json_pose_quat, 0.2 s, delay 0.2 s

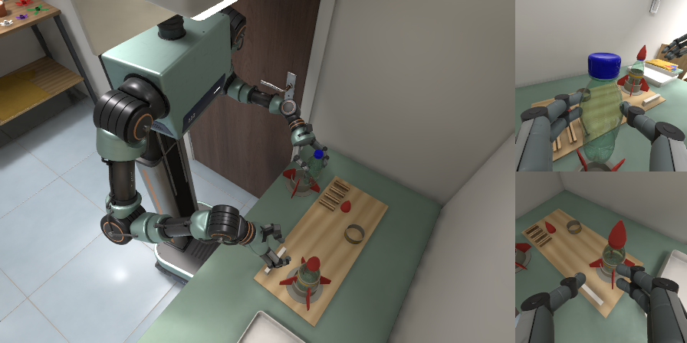R 482 -213 215, 58 34 -74, 50 -87 0, 42, tips 0 -30 145, 12 29 146, -12 29 147. L 462 146 192, 70 -64 -31, -68 -74 1, 50, tips 0 34 145, 12 -32 146, -12 -34 146. Base. Camera 556 -598 1060, -24 57 -79, 90 43 3
{"right": {"position": [0.482, -0.213, 0.215], "rotation": [0.093, -0.902, -0.241, -0.347], "gripper": 0.042, "thumb": [0.000, -0.030, 0.145], "index": [0.012, 0.029, 0.146], "middle": [-0.012, 0.029, 0.147]}, "left": {"position": [0.462, 0.146, 0.192], "rotation": [0.216, 0.755, -0.291, 0.547], "gripper": 0.050, "thumb": [0.000, 0.034, 0.145], "index": [0.012, -0.032, 0.146], "middle": [-0.012, -0.034, 0.146]}, "base": [0.000, 0.000, 0.000]}

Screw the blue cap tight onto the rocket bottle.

{"right": {"position": [0.481, -0.213, 0.216], "rotation": [0.095, -0.902, -0.241, -0.346], "gripper": 0.043, "thumb": [0.000, -0.031, 0.145], "index": [0.012, 0.028, 0.146], "middle": [-0.012, 0.028, 0.146]}, "left": {"position": [0.415, 0.186, 0.197], "rotation": [0.191, 0.759, -0.257, 0.566], "gripper": 0.036, "thumb": [0.000, 0.018, 0.141], "index": [0.012, -0.021, 0.144], "middle": [-0.012, -0.021, 0.144]}}
